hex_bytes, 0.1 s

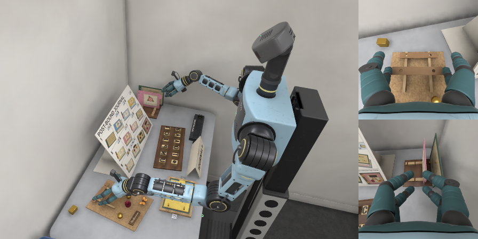R 1 922 1351, -76 64 9, 18 7 98, 15, tips 19 -16 131, 19 16 131, -19 17 131, -19 -16 131. L -225 1015 693, -70 65 30, 41 3 91, 112, tips 18 71 128, 19 -72 128, -19 -65 130, -19 62 130. Base. Camera 1083, 6 64 76, 100 -9 0

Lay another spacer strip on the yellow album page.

800800800800800800DCC8008008008008008008008008008008008007BD8426F583C7F38C7000800800800800800800800800800800800800800800800
